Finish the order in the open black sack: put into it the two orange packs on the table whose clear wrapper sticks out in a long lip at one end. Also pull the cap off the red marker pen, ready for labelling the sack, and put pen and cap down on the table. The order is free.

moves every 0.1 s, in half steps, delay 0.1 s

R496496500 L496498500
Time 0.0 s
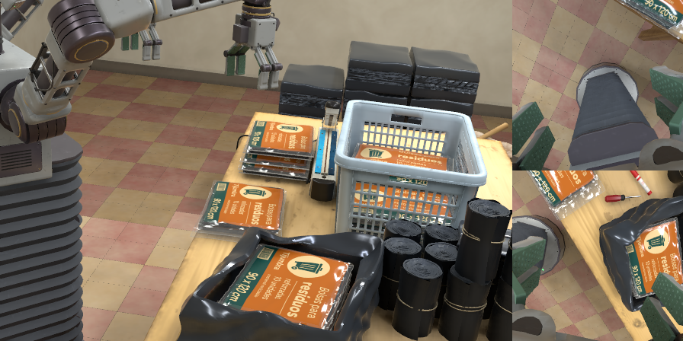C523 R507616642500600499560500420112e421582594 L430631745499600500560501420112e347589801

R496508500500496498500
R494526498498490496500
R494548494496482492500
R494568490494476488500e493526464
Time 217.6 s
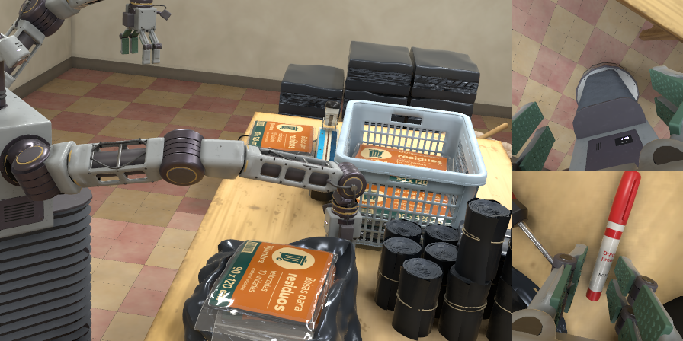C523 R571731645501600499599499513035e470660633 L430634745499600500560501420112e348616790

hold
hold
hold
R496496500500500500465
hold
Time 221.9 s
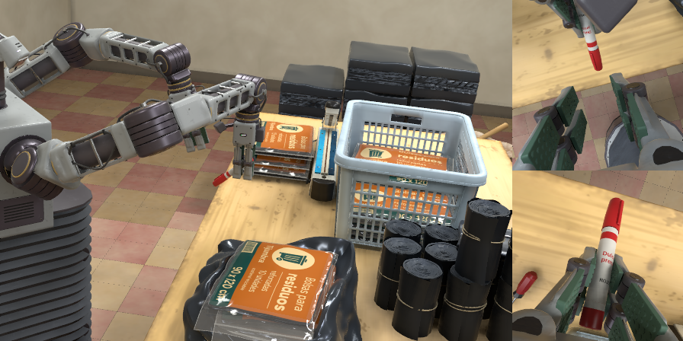C523 R507694699501600499515501599015e455637613 L475678705533594495486500401040e378633772

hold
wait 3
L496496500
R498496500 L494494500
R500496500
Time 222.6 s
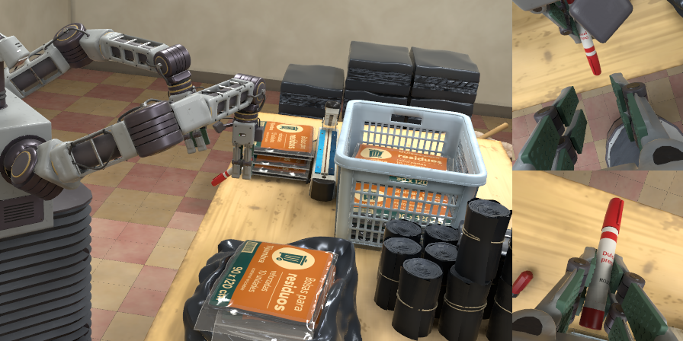C523 R507694700501600499514501599015e455637613 L476678705534594495486500401040e378633772

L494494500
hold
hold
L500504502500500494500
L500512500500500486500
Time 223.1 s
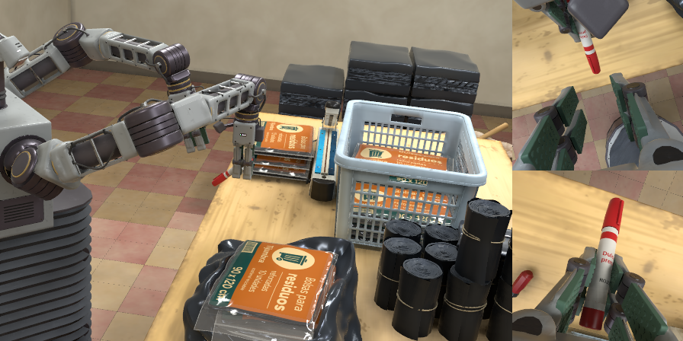C523 R507694700501600499514501599015e455637613 L475678705534594495486500401040e377633772

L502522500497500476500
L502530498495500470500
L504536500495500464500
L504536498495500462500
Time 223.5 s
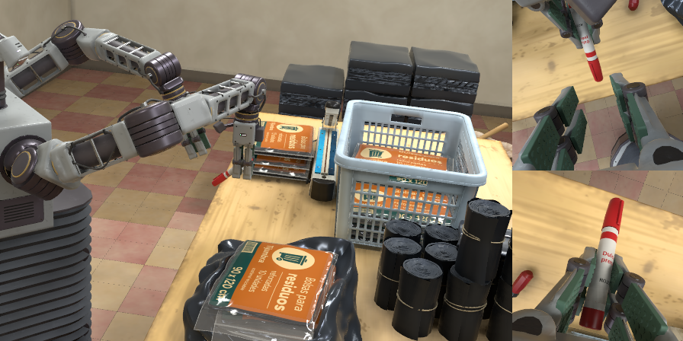C523 R507694700501600499514501599015e455637613 L476684704550586493486500401040e373631779

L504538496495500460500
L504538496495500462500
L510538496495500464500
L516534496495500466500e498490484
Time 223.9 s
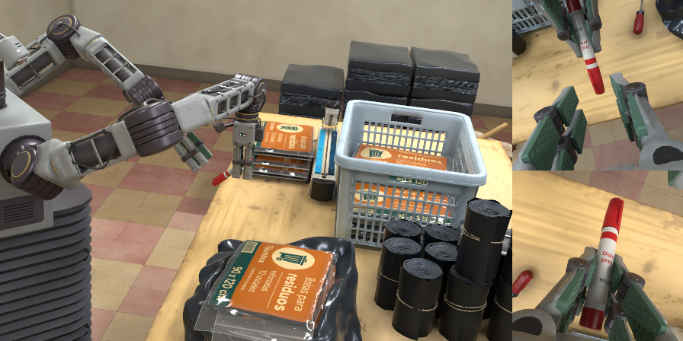C523 R507694700501600499514501599015e455637613 L478691704570571491486500401040e370629782

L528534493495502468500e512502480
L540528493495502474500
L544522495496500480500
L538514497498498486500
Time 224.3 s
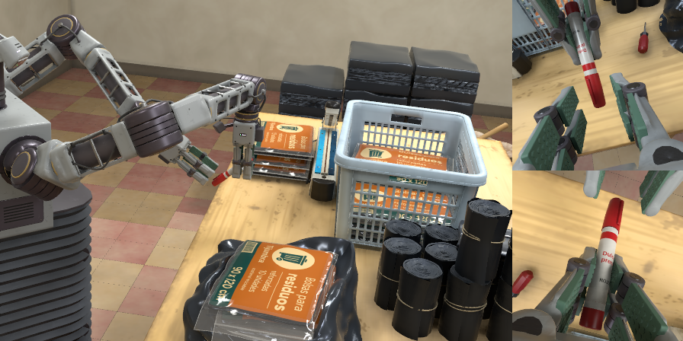C523 R507694700501600499514500599015e455637613 L484699702583554488485500401040e372630779

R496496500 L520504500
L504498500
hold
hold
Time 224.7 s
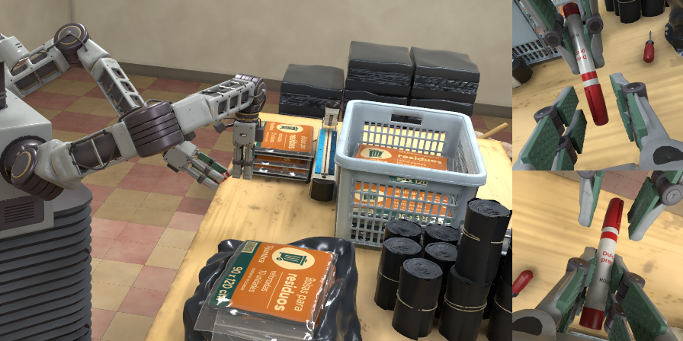C523 R507694700501600499514501599015e455637613 L489701702586549488486500401040e376635778

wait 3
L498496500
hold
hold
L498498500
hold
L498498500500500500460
